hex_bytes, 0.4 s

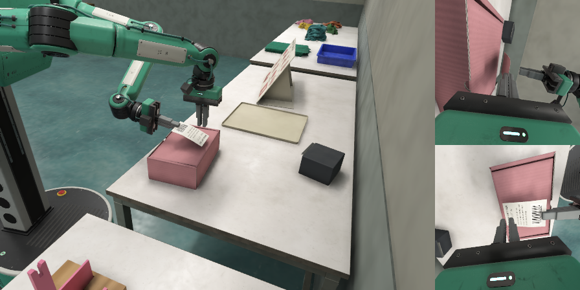R -27 443 858, 1 100 0, -95 1 30, 7. L -118 481 898, 94 17 -28, 17 -98 -5, 0. Base. Camera 1422, 3 52 85, 100 -5 0

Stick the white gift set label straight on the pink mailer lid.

7FA800800800800800EC57F165D7AF800800800FFF800800800
